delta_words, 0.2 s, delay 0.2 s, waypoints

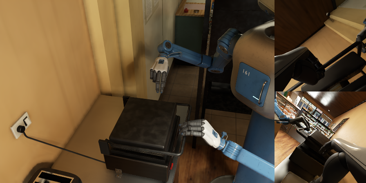R 98 975 1357, -10 94 -33, -27 -34 -90, 112, tips 21 -1 176, 34 133 178, 9 133 178, -14 57 94, -30 55 84. L 182 985 981, -94 18 28, 17 98 -6, 0, tips 22 -63 175, 30 -77 180, 6 -68 176, -18 -68 173, -39 -83 156. Camera 1229, -4 59 80, 100 7 0

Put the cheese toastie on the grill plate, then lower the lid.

R right 0 tipaway 0 open 1t500501501i500499500m500500500r500500500l500500500 L right 4 up 2 tipaway 1t500503500i501498500m500499499r500499500l501500500
